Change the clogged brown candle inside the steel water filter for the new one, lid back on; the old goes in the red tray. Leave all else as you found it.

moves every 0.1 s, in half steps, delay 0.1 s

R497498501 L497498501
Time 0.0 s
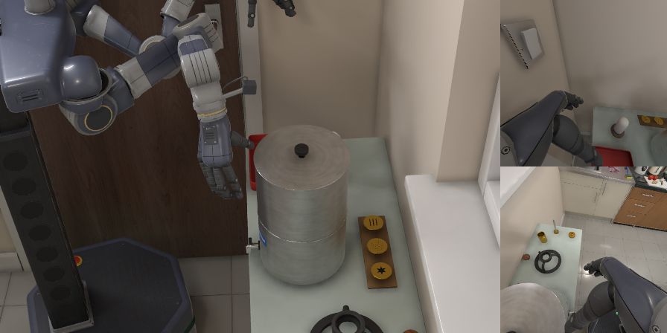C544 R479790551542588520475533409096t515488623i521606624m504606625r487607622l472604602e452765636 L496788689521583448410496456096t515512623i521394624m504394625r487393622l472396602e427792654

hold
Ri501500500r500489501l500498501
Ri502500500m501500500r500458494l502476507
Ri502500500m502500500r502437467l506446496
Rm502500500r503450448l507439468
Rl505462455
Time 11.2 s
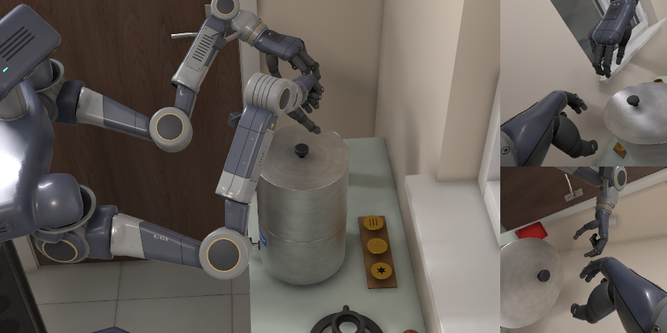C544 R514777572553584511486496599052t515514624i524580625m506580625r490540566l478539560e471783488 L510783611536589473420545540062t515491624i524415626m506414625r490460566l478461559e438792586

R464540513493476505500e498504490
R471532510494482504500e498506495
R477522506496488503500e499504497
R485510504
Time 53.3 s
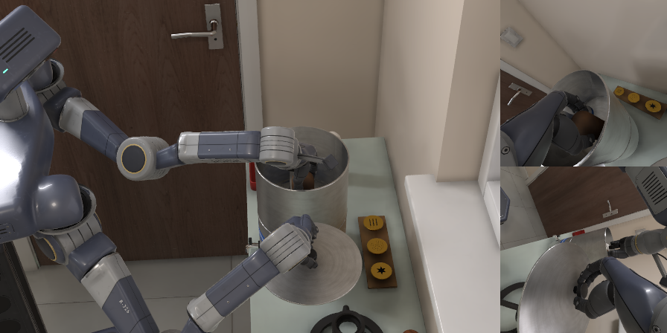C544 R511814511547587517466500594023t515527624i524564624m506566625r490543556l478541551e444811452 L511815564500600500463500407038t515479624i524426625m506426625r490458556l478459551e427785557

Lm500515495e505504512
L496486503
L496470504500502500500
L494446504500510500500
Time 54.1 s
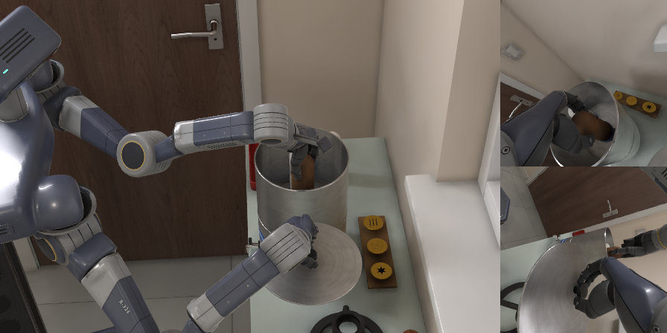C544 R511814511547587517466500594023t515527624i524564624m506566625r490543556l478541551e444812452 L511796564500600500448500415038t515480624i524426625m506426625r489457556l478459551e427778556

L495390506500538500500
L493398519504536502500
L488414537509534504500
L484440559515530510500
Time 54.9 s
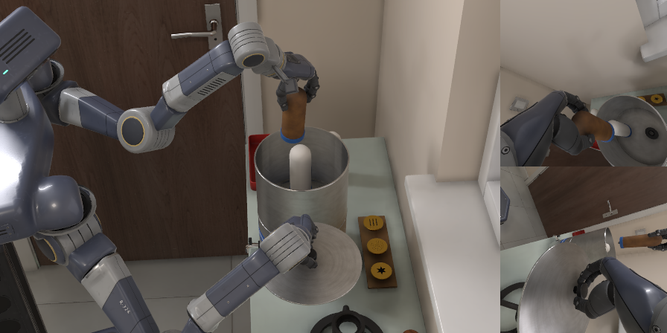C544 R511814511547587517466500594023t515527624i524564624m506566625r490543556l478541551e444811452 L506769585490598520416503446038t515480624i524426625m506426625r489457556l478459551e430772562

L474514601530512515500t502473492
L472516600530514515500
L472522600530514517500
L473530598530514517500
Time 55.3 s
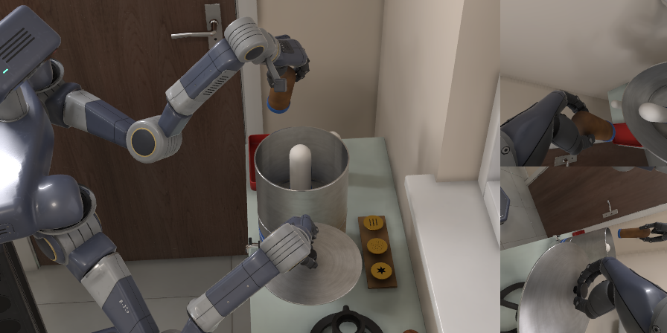C544 R511814511547587517466500594023t515527624i524564624m506566625r490543556l478541551e444812452 L501773608483589543410504456039t515480624i524426625m506426625r489457556l478459551e433783567

L475540595529514514500t502471491i498515496
L476552589525514512500
L477564582523516512500
L478574572520516510500
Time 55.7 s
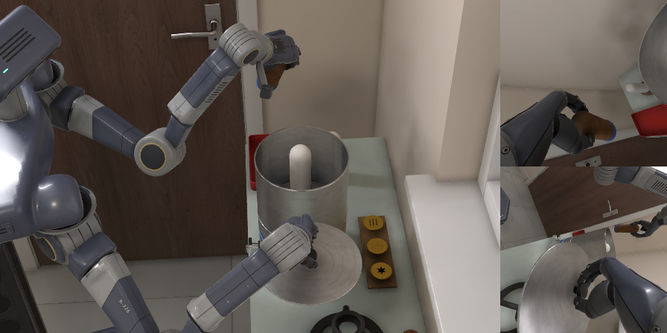C544 R511814511547587517466500594023t515527624i524564624m506566625r490543556l478541551e444812452 L496783629480576561406502466038t515480624i524426625m506426625r489457556l478459551e431800573

L480584564516516508500t502470491i498516497m500516495
L483592552512514504500
L486598542508514502500
L486602533505514503500
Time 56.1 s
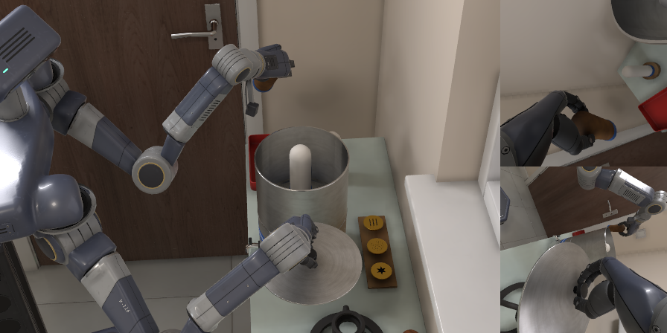C544 R511814511547587517466500594023t515527624i524564624m506566625r490543556l478541551e444812452 L493802642484568572403501477038t515480624i524426625m506426625r489457556l478459551e423819578

L488602525502512501500
L490604520500512500500t501471492i498515496m500515495
L491604518500512500500e445554513
L490604520500512500500t501473492e445548513
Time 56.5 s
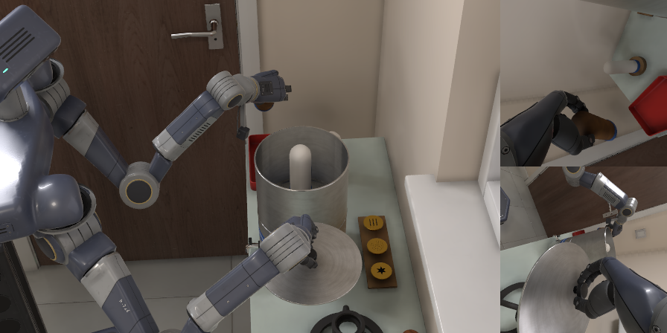C544 R511814511547587517466500594023t515527624i524564624m506566625r490543556l478541551e444812452 L492825648490567574401500487038t515480624i523427625m506426625r489457556l478459551e411833582

Rt500516496i499498500 L491600518500512500500e446542518
L490582515500510500500t502471492e455532518
L492560512500508500500e470522512
L495534506t502470491m500516495
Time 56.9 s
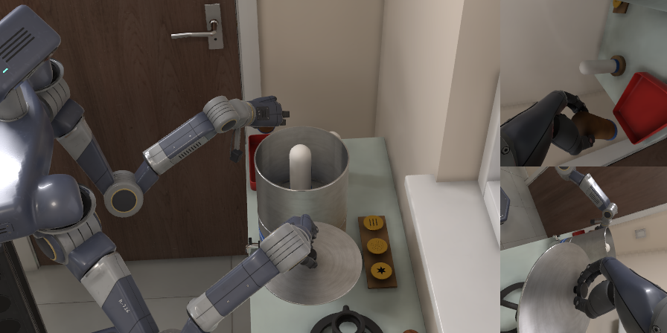C544 R511814511547587517466500594023t515527624i524565625m506566625r490543556l478541551e444812452 L490845651496567574400500495039t515480624i523427625m506426625r489457556l478459551e401841585

L496512503501502498500
hold
L497496501500500500500
hold
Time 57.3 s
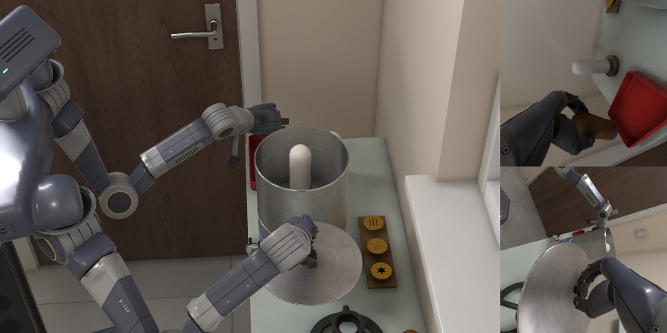C544 R511814511547587517466500594023t515527624i524565625m506566625r490543556l478541551e444812452 L490848652498567575400500497038t515480624i523427625m506426626r489457556l478459551e400841586

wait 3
L498496499
hold
Rt499515495i500496499m500489495
hold
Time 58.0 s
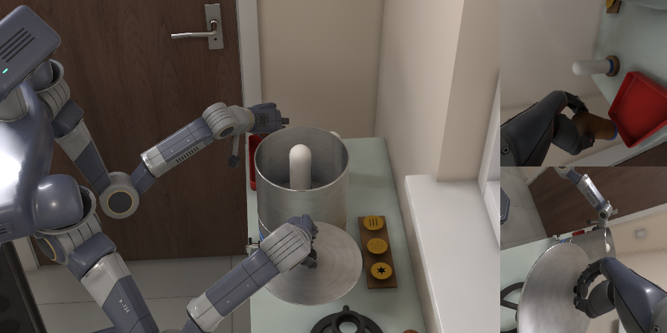C544 R511814511547587517466500594023t515527624i524565625m506566625r490543556l478541551e444812452 L490848652498567574400500497038t515480624i523427625m506426626r489457556l478459551e400841585

hold
L499516506t501473493i499513497m500514495
L501534512t501477495i499511498m500512496
L500542513t501480495i499510498m500510496
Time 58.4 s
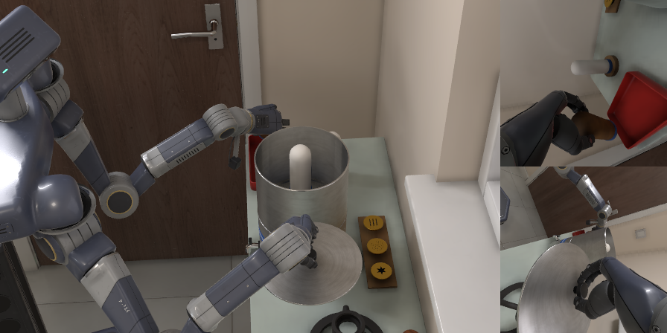C544 R511814511547587517466500594023t515527624i524564625m506566624r490543556l478541551e444812452 L491852653497567574400500497039t515480624i524427625m506426626r489457556l478459551e400842586

L498542513t501482496i498509498
L497542510t501483497i498508499m500509497
L497540505498500499500t500484497i498507499
L497532492492502498500t500485497m500508497
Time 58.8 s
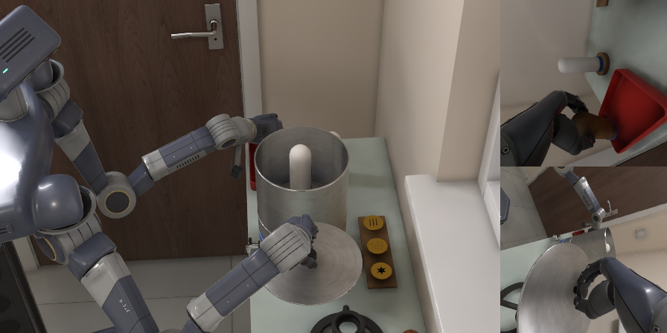C544 R511814511547587517466500594023t515527624i524564625m506566624r490543556l478541551e444812452 L491862655497567574400500496040t515481625i524426625m506426625r489457556l478459551e397843588

L497526479485502499500i499507499
L498526472482500500500
L498530472480500499500t501486498
L499532475476500499500
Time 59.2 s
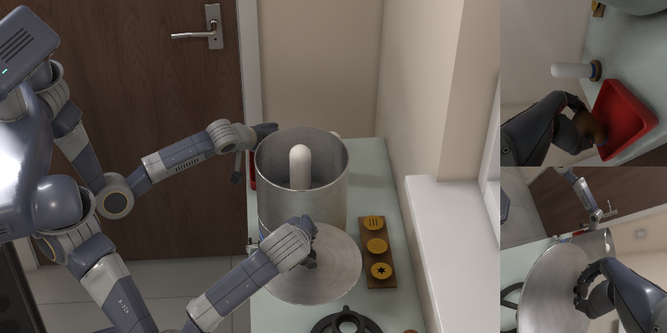C544 R511814511547586517466500594023t515527624i524564625m506566624r490543556l478541551e444812452 L491868649499576565400501497040t514481624i524427625m506426624r489457556l478459551e396844587

L497534479476500499500i499506499m500507499
L497536483478500500500
L496538485480500499500m500506500e504496496
L497534487t502485497
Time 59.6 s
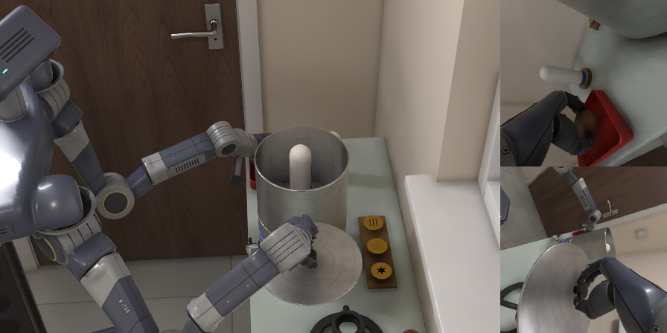C544 R511814511547587517466500594023t515527624i524564625m506566624r490543556l478541551e444812452 L491876644499585552400500497041t514482625i524426626m506426624r489457556l478459551e397843587

L499528488496500500500
L498516495
hold
hold
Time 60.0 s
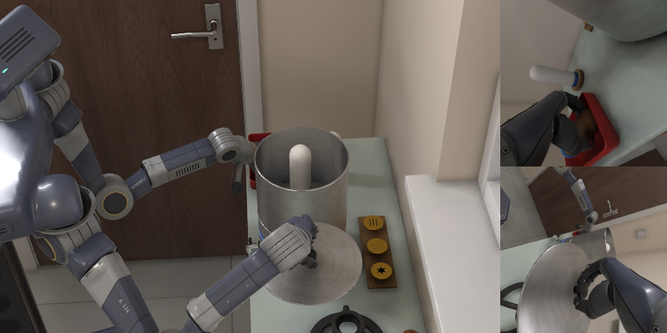C544 R511814511547587517466500594023t515527624i524564625m506566624r490543556l478541551e444812452 L492880642499586551400500497041t514482624i523426626m506426625r489457556l478459551e396844587

L498498499
L497500501t502489498i499505499m500505499
L497500501498500499500t501496500i500502500m500502500
Lt500501500i500499500m500499500
Lt500502500i500498500m500498500
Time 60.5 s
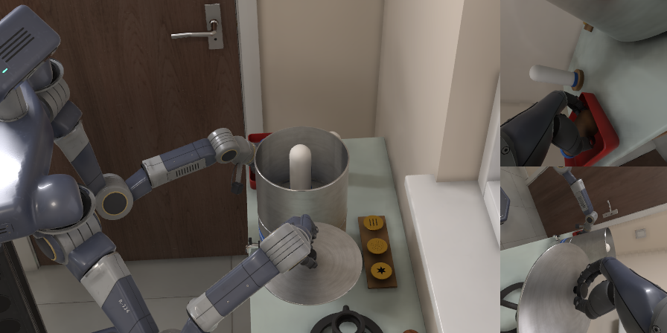C544 R511814511547587517466500594023t515527624i524564625m506566624r490543556l478541551e444812452 L492881642499586550400500497043t514483625i524425626m506425625r489457556l478459551e396844587

L497498501t500503500i500497500m500496500
Lt500504500i500496500m500496500
Lt500505500i500493500m500494501r500502504l500500503
Lr500501503l500501503
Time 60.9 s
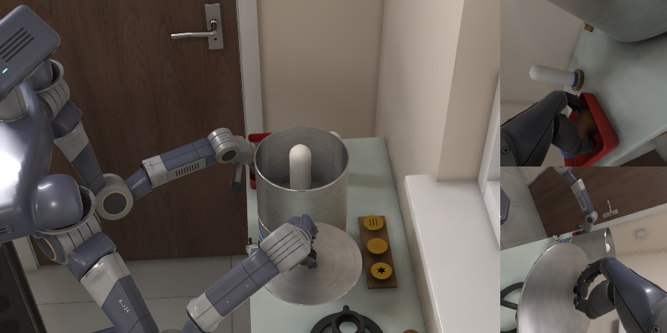C544 R511814511547586517466500594023t515527624i524564625m506566624r490543556l478541551e444812452 L492881642499586550400500497052t514488625i524420626m506420625r490457557l478459552e396844587

Lr500502507l501502506
Lt501500500i500499499r500501504l501501503
L497496501r500500504l500500503
L497478501r500500502l500500502
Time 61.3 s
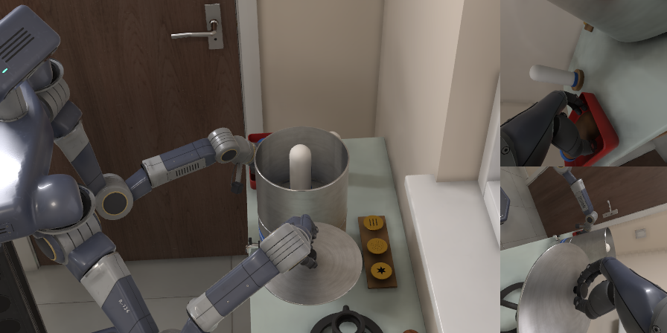C544 R511814511547587517466500594023t515527624i524564625m506566624r490543556l478541551e444812452 L492881642499586550400500497057t515490625i524417625m506418625r490459563l478460557e396844587

L497458501r500500502
L500444500r500500502
L502436501497500501500t500503500i500497500m500496500r500500502l501500501
L514430507489498499500
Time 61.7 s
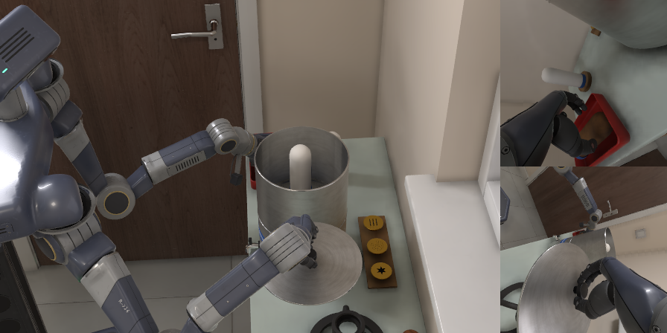C544 R511814511547586517466500594023t515527624i524564625m506566624r490543556l478541551e444812452 L492869642499587549400500497058t515490625i524416625m506417625r490459565l478460558e399842586

L528428512483496498500t500503500r500501501
L542430514474496498500
L552430517470496498500
L558430518466496496500e593418524
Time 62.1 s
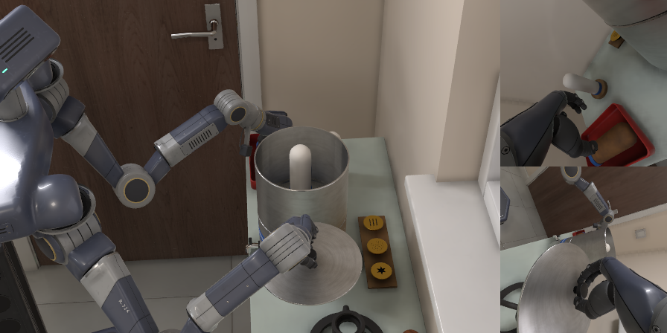C544 R511814511547586517466500594023t515527624i524564625m506566624r490543556l478541551e444812452 L501855644499594533400501494063t515492625i524414625m506414625r490460566l479460559e415831588

L560432519465496498500
L566436515466496496500
L572444513468494497500
L578470505477496497500
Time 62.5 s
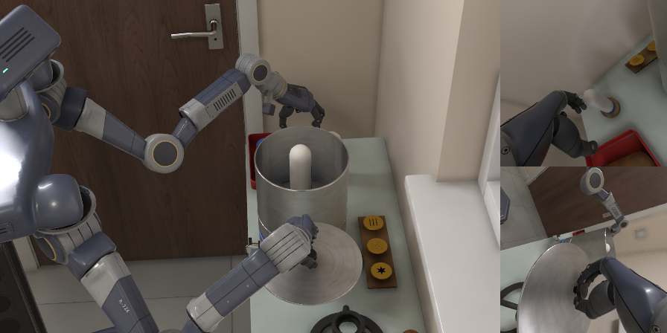C544 R511814511547586517466500594023t515527624i524564625m506566624r490543556l478541551e443812452 L516841646499600508400500491063t515492625i524414625m506414625r490460566l479460559e432811598

L577494498486498497500
L560510492492498498500
L539514493
L518510495499500497500
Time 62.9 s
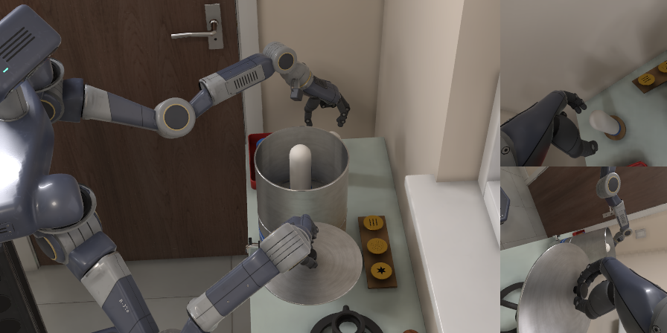C544 R511814511547587517466500594023t515527624i524564625m506566624r490543556l478541551e443812452 L530842645499600500401499489063t515492625i524414625m506414625r490460566l479460559e437799608

hold
L497500501
hold
hold
